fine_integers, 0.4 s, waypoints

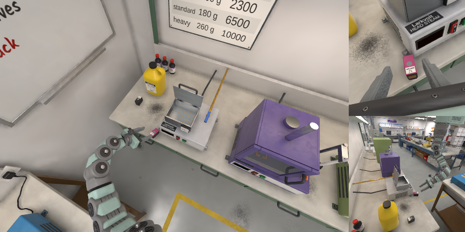R 493 326 122, 70 -23 -68, -32 -95 0, 62. Camera 278 28 945, 42 21 -88, 44 -90 0
49313,32562,12195,27298,-4500,11934,6216

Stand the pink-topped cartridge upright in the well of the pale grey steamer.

53288,31023,5553,27337,-4357,11846,6215
